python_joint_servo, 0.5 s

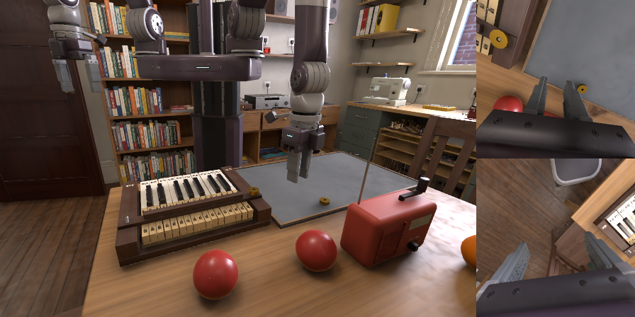R joints 6 15 20 125 0 20 -6, 347 -220 296, 0 0 -100, 0 100 0, 94. L joints 37 49 31 92 -1 8 20, 345 400 107, -1 0 -100, -83 57 0, 30. Torso joints 825. Base. Camera 861 391 341, -90 -25 -36, -27 96 1
right.servo_j([0.110, 0.264, 0.348, 2.175, -0.001, 0.355, -0.109])
right.gripper.move(0.094)
left.servo_j([0.638, 0.864, 0.536, 1.605, -0.018, 0.141, 0.350])
left.gripper.move(0.030)
torso.move(0.825)
base.move(0.000, 0.000, 0.000)

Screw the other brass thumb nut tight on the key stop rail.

right.servo_j([0.109, 0.265, 0.348, 2.174, -0.003, 0.355, -0.106])
left.servo_j([0.812, 0.897, 0.532, 1.533, -0.021, 0.178, 1.186])
